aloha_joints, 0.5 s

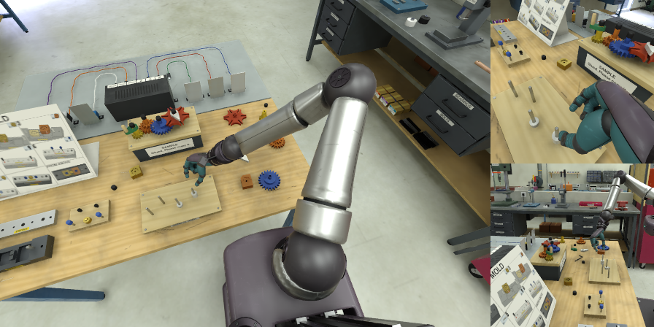R joints 26 64 51 114 58 1 -91, 426 268 117, -33 38 -86, 76 65 0, 22, tips 15 21 125, 15 73 125, 6 43 74, -10 41 65, -22 39 59. Torso joints 766. Base. Camera 11 142 837, 53 -9 -85, -17 -99 0
[0.449, 1.124, 0.890, 1.991, 1.009, 0.009, -1.590, 0.23, 0.015, 0.021, 0.125, 0.015, 0.073, 0.125, 0.006, 0.043, 0.074, -0.010, 0.041, 0.065, -0.022, 0.039, 0.059, 0.766, 0.000, 0.000, 0.000]

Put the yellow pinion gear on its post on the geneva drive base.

[0.737, 1.166, 0.888, 1.932, 1.002, 0.042, -1.527, 0.23, 0.015, 0.021, 0.125, 0.015, 0.073, 0.125, 0.006, 0.043, 0.074, -0.010, 0.040, 0.066, -0.021, 0.039, 0.058, 0.766, 0.000, 0.000, 0.000]
